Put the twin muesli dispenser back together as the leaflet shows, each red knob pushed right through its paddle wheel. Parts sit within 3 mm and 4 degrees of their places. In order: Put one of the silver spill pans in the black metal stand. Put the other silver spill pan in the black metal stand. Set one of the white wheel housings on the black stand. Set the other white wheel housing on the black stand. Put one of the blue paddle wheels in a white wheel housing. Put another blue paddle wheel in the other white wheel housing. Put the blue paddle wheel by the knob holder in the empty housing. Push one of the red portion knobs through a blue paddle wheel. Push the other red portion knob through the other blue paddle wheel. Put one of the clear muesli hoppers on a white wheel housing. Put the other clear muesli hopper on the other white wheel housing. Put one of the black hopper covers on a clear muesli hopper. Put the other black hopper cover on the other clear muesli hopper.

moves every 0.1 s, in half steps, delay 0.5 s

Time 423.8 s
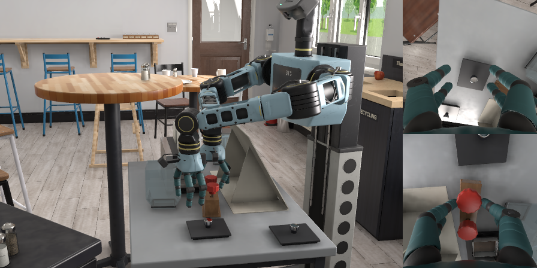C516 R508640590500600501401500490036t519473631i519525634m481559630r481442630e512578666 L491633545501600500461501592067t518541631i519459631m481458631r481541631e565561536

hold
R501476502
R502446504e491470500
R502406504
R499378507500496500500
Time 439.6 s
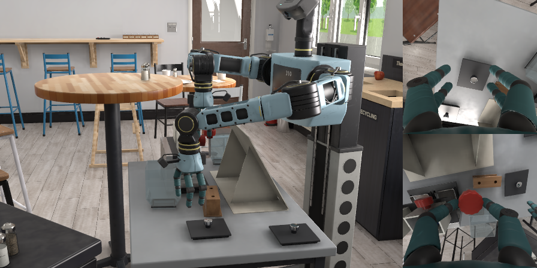C516 R501599616503600498500498400035t519476630i519527635m481573627r481426627e500551694 L491633545501600500461501592067t518541631i519459631m481458631r481541631e565561536

R428490663503488505500
R437506642504488507500
R450520617504490507500
R475536583
R499546553
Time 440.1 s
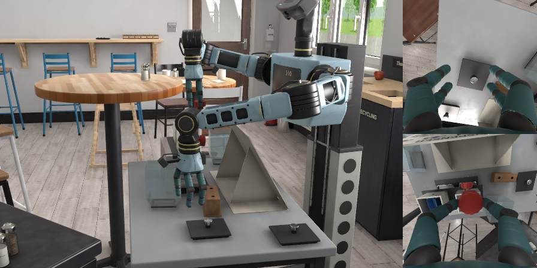C516 R492582646504600498507498400035t519476630i519527635m481573627r481426627e502547721 L491633545501600500461501592067t518541631i519459631m481458631r481541631e565561536

R530544529504498498500
R552536519503500494500
R570528514503500489500
R574526514502500487500
R573530512503500485500e515504519
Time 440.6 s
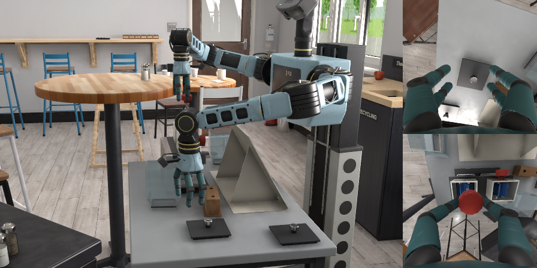C516 R480585674500600499515499401035t519476630i519527635m481573627r481426627e511552742 L491633545501600500461501592067t518541631i519459631m481458631r481541631e565561536

R570538511502500483500
R563548511503500480500
R555558508501500481500
R545566507502500483500
R538572506502500487500
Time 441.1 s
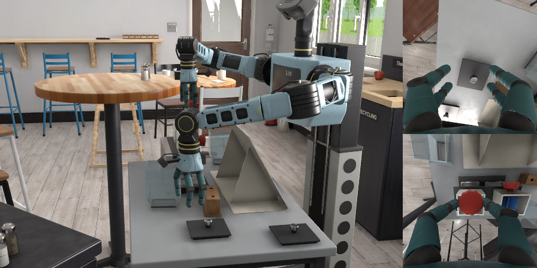C516 R490591677504600500515500401035t519476630i519527635m481573627r481426627e514555746 L491633545501600500461501592067t518541631i519459631m481458631r481541631e565561536

R531568506501500490500
R530560504500500496500
R535536506498500505500
R540514506499500514500
R532500505499500514500
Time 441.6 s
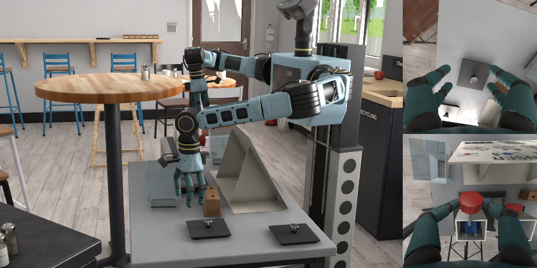C516 R502603679516599502515499401033t519477630i519527635m481573627r481426627e517558750 L491633545501600500461501592067t518541631i519459631m481458631r481541631e565561536

hold
hold
hold
hold
R503498501
